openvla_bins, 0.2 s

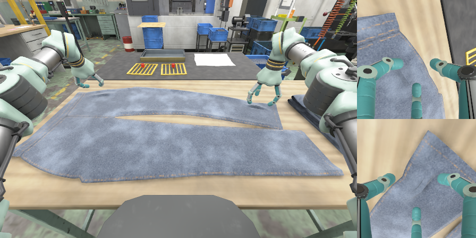R 373 -92 657, 1 73 69, -21 67 -71, 80, tips 0 -48 147, 42 24 147, -41 24 147. L -427 -187 714, -13 29 95, -20 -94 26, 52, tips 0 34 146, 30 -17 146, -29 -17 147. Base. Head 0 40. Camera 401, 0 -76 -65

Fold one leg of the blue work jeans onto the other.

128 132 131 128 130 131 144 128 128 128 128 128 128 128 128 128 128 128 128 128 128 128 94 128 128 128 128 128 128 128 128 128 128 128 128 128 128
